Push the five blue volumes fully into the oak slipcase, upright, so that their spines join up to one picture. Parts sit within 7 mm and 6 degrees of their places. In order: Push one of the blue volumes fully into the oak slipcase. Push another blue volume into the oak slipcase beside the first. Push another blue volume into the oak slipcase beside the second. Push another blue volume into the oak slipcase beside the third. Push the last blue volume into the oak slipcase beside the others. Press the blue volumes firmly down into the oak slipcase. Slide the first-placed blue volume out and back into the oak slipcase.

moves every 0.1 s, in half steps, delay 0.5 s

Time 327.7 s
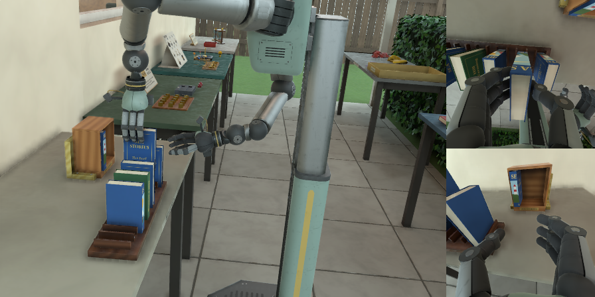C520 R464646629404526489489500599055t500463645i523536647m500536647r477536647e567599696 L437613580500600500502500600022t500520644i523480646m500480646r477480646e455507517

L490456526506422508500e500466520
L497468540507422506500e489484532
L502484554505422503500e482478551
L504494562506422501500e478484561
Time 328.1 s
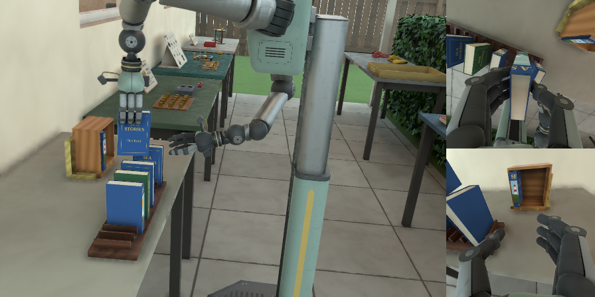C520 R464646629404526489489500599055t500463645i523536647m500536647r477536647e567599696 L433600580495600501470498595022t500520643i523480646m500480646r477480646e457502515

L503496566508422502500e478498561
L505496569508422502500e480496563
L508500565508422502500e483494566
L506504563508422500500e484502560
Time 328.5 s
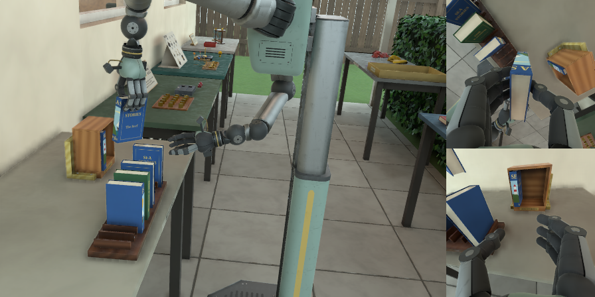C520 R465646629404526489489500599055t500463645i523536647m500536647r477536647e567599697 L431592587490600501422492562022t500520644i523480646m500480646r477480646e457495519

L502518556510422500500e484522552
L497532549510422502500
L495550540508422500500
L493564533508422500500
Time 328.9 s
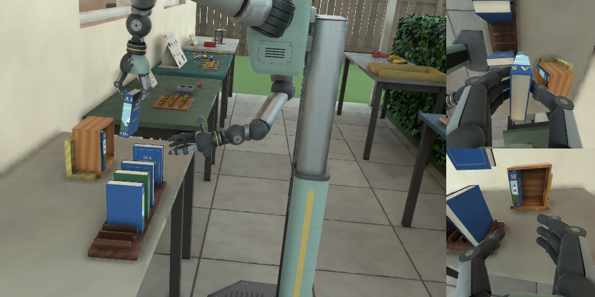C520 R464646629404526489489500599055t500463645i523536647m500536647r477536647e567599697 L432592601490599500401490508022t500520643i523480646m500480646r477480646e452493533

L491576529508422502500
L491582529510422502500
L491580529510424502500e494568534
L492578527508428502500e498562536
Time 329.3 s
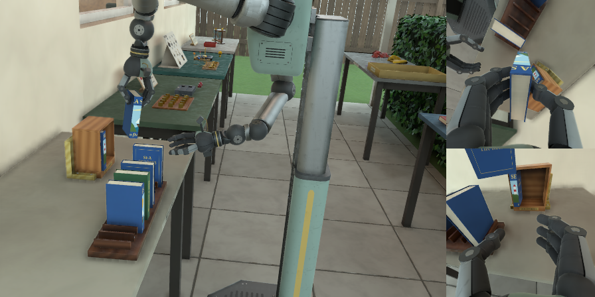C520 R464646629404526489489500599055t500463645i523536647m500536647r477536647e567599697 L432598613490599500413491451022t500520643i523480646m500480646r477480646e449497545

L492572525506444501500
L493564523504462501500
L495540515504480501500
L498518508502492500500e503526505
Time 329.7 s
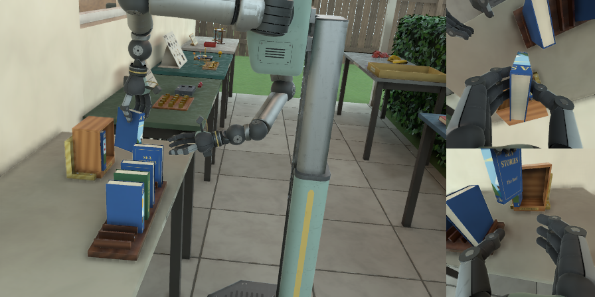C520 R464646629404526489489500599055t500463645i523536647m500536647r477536647e567599697 L429616620490600501456496410022t500520643i523480646m500480646r477480646e446512553

L499510504
L499512504
L499506504
L500500502
